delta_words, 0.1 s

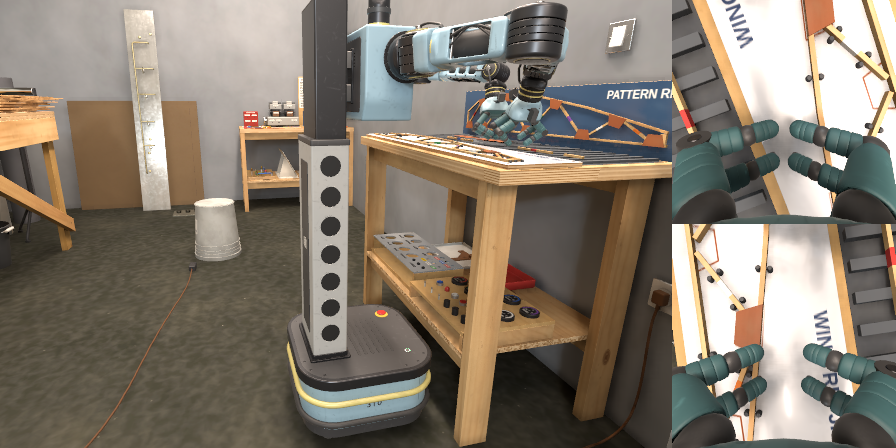R 488 107 1153, -4 92 39, 99 0 10, 33, tips 19 -25 109, 19 24 109, -19 25 109, -19 -25 109. L 497 110 1325, -5 94 -33, -99 -1 12, 8, tips 19 12 109, 19 -12 109, -19 -12 109, -19 12 109. Base. Camera 998, 0 28 96, 100 0 0

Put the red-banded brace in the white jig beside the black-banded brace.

R right 44 down 2 near 37 tipnear 2 ccw 5 open 1t500500500i500501501m500500500r500500500 L right 72 down 3 near 27 ccw 12 tipright 1 open 1t500500500i500499500m500500500r500500500 B500500500
